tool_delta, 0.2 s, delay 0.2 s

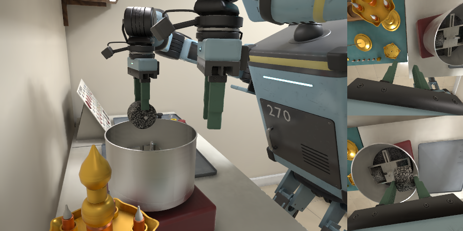R -84 160 654, -1 100 -1, -42 0 91, 46. L 65 114 386, 0 100 0, 0 0 100, 40. Base. Camera 1261, 1 28 96, 100 -2 0

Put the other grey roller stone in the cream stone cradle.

R499493550500500499490 L500501499 B500500500
